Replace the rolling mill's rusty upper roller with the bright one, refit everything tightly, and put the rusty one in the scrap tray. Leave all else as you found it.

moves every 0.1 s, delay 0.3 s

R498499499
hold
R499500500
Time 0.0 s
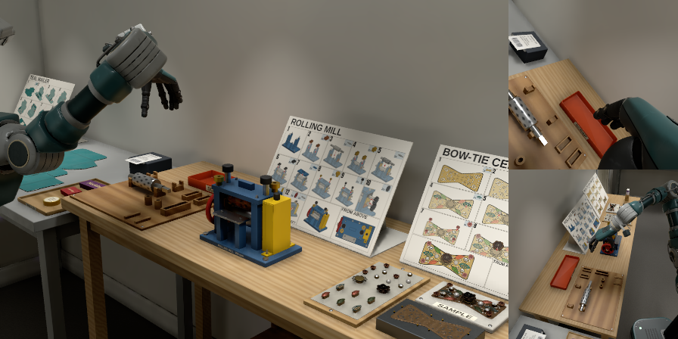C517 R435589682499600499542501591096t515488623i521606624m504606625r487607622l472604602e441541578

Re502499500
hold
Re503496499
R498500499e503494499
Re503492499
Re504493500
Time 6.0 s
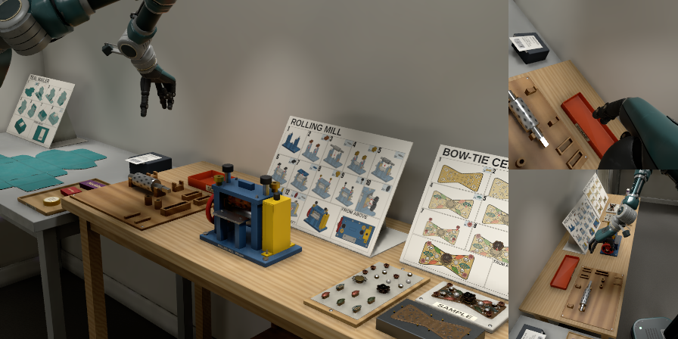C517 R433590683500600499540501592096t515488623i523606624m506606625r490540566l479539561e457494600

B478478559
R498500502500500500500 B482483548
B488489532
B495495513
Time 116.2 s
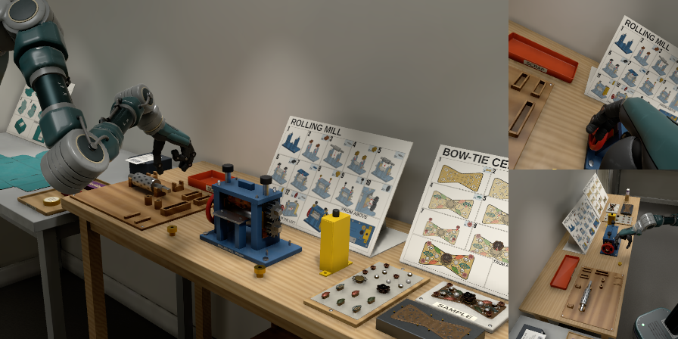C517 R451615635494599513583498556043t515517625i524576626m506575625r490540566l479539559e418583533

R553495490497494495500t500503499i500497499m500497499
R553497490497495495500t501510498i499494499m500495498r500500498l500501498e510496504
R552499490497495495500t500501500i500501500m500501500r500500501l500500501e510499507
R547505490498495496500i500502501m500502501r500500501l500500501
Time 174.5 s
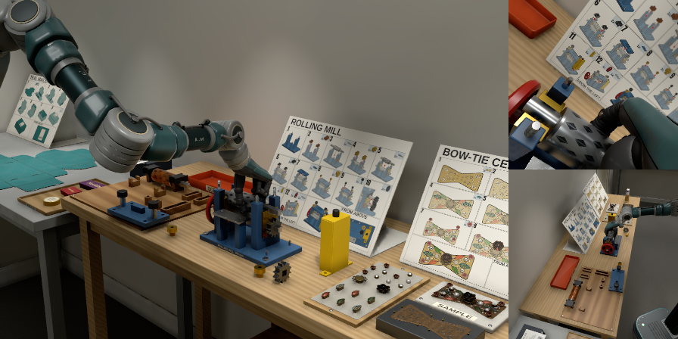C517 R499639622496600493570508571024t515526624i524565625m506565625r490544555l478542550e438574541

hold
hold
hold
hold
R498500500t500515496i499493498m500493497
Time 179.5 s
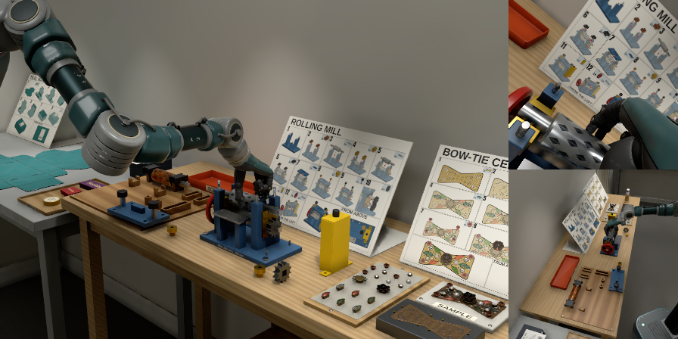C517 R500635622499600499571501571044t515517624i524576626m506576626r490540567l479539559e435575538

Rt501509498i499495499m500495498r500500498
Rt502520495i499490497m500490496r500500497l500500497
Rt502528492i498486496m499486495r500500497l501500497
Rr500500497
Rt502528492i499485497m499485496r500500497l501501498
Rr500500497l501500498
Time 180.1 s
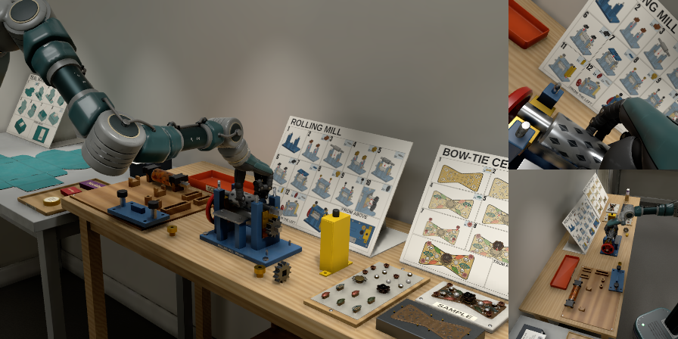C517 R500635622499600499571501571037t515520624i524572625m507572625r490540565l479539558e435575538

Rr500500497l500500498
Rm500486495r500500497l500500498
hold
R497499501r500501498l500501498
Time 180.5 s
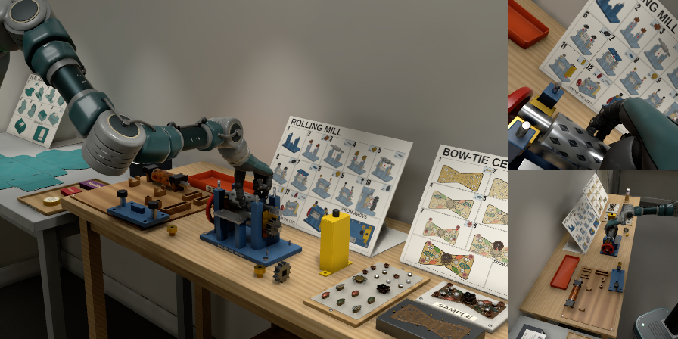C517 R500635622499600499571501571036t515521624i524572625m506572625r490540561l479540555e435575538

R496499502
hold
R497499502r500501499l500501499
hold
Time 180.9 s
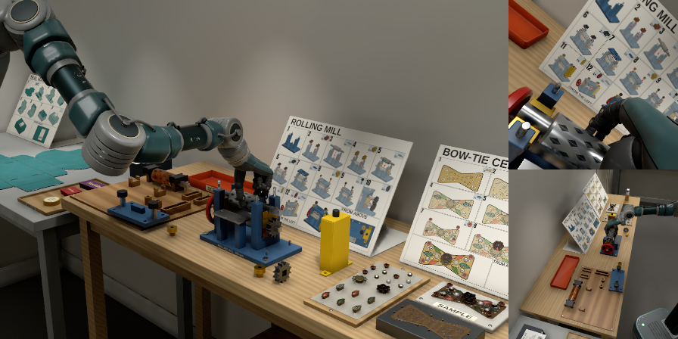C517 R500635622499600499571501571036t515521624i524572625m506572625r490540558l479540552e435575538

hold
Rt503528492r499501499
hold
Rt502522495i498489498m499489497r500501499
Rt501507499i499496499m500496499r501500500
Rt500499500i500501500m500501500
Rt500499500i501501500r500499501
Rt500499500i501502500m500502500
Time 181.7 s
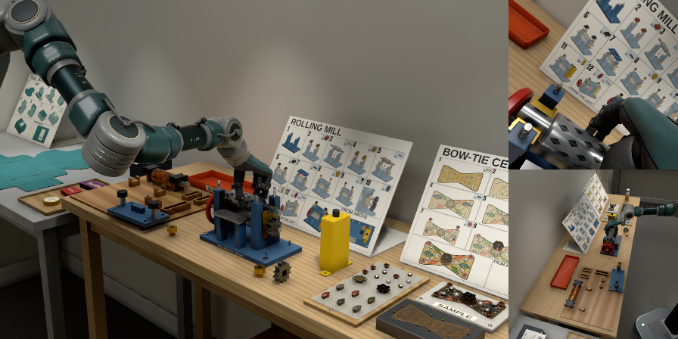C517 R500635622499600499571501571036t514521624i524572626m506572626r490542556l478542551e435575538

Rt500498500i500502500m500502500
Rt501495500i500505500m500505500r500500501l500499501
Rt501493500i500507500m500507500r500499504
Rt501495500i500505500l501498505
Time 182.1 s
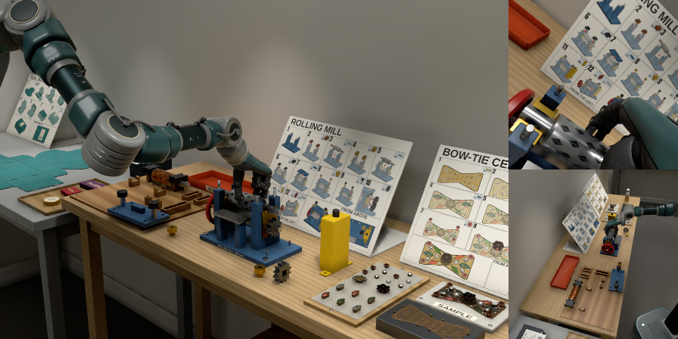C517 R499635622499600499571501571041t514518624i524574626m506574626r490541557l478542551e435575538

Rt500498500m500503499r500500506l500500504
Rl500499503
Rr500501503l500500502
Rr500500502
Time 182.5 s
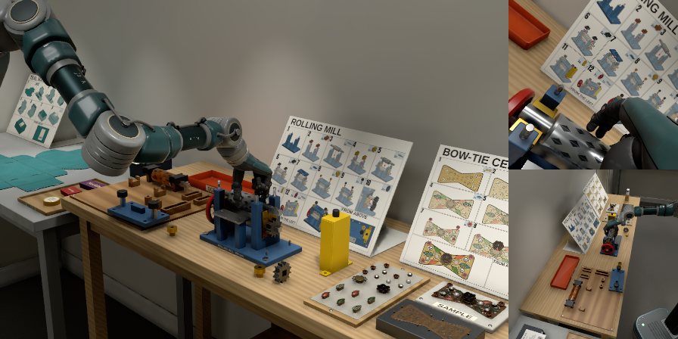C517 R500635622499600499571501571054t515512624i524581626m506581626r490540561l479540555e435575538

Rl500500502
hold
Rl501499502
hold
R499499501
R499493500
R499486500
R499480500
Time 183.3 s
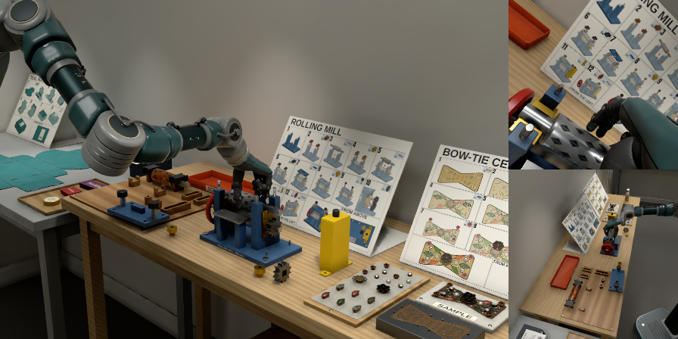C517 R500635622499600499571501571054t515512624i524581626m506582625r491540566l479539559e435575538

R499478500
R499479500
R499483501
R499490501
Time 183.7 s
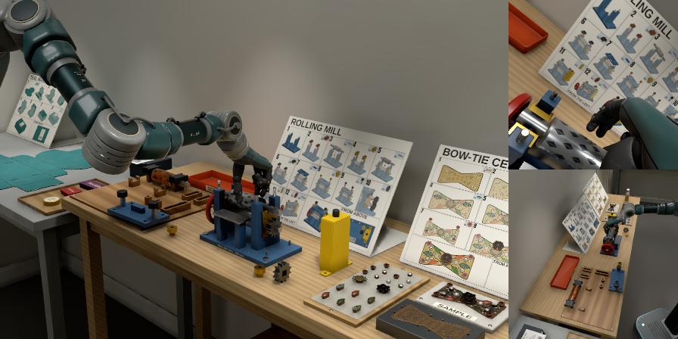C517 R500630622499600500571501571054t515512624i524581626m506582625r491540566l479539559e436574537

hold
hold
hold
Ri499502500m500499500
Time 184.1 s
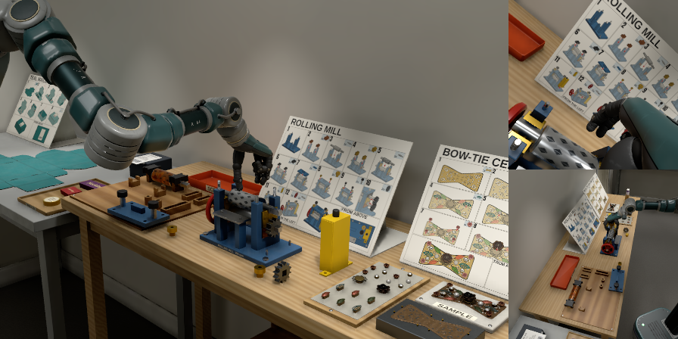C517 R500623622499600499571501571054t515512624i524581626m506582625r491540566l479539559e437572536

Rt500494501i498508501m499489497
Rt500486501i495516501m499474482
Rt500480499i493520498m499468464
Rt500483498i493515497m500476461
Rt500490498i498508498m500491473
Ri498503499m501497489
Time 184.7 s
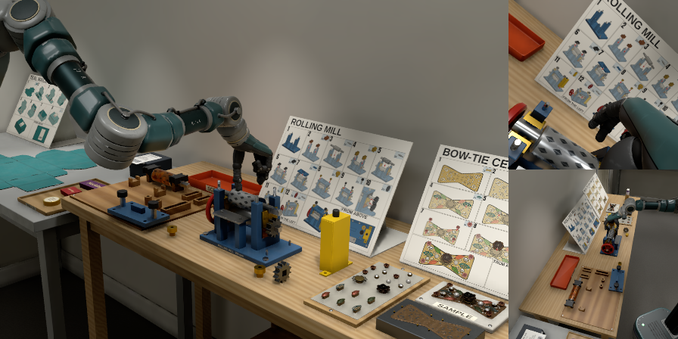C517 R500623622499600499571501571059t515505625i522591627m506568619r491540566l479539559e437571536

Rm501499493
Ri499500500
R497495502t500506501i500495502
R495486505t500511501i500489502e505494500
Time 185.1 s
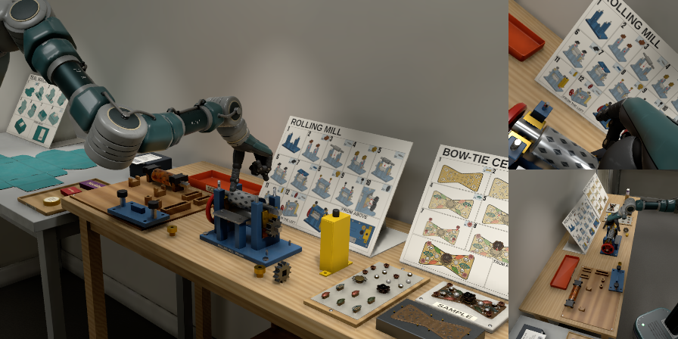C517 R500623622499600499571501571072t515489623i516606624m505545579r491540566l479539559e437571536

R490484514t500512501i500489501e508495504
R481489529t500512500i500488500e510502512
R473495541t500512500i500489500e512507520
R469497546t500504500i500499500e514509525
